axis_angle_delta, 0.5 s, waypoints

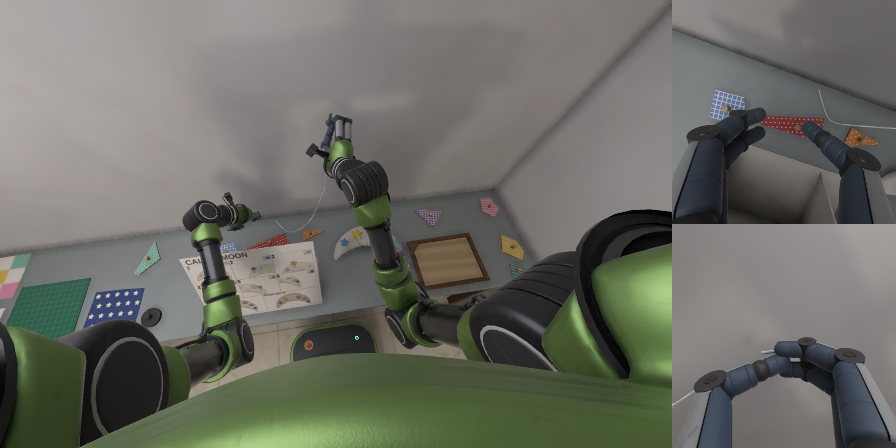R 612 -72 566, 99 0 13, -12 -47 87, 0, tips 0 -3 127, 12 0 129, -12 0 129. L 568 265 193, 33 9 -94, 26 -96 0, 40, tips 0 29 146, 12 -28 147, -12 -28 147. Base. Head -8 62. Camera 96 -10 987, 46 -6 -88, -14 -99 0

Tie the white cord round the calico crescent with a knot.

right position: 0.1 0.0 0.0; rotation: -0.87 0.32 -0.36 0.1; gripper: 0.0; thumb: 0.0 1.5 -1.2; index: 0.0 -1.2 -0.8; middle: 0.0 -1.3 -0.9
left position: 0.0 0.0 0.0; rotation: -0.93 0.35 -0.09 0.1; gripper: 4.0; thumb: 0.0 0.0 0.0; index: 0.0 0.1 0.0; middle: 0.0 0.0 0.0
base: -0.2 -12.4 -0.1
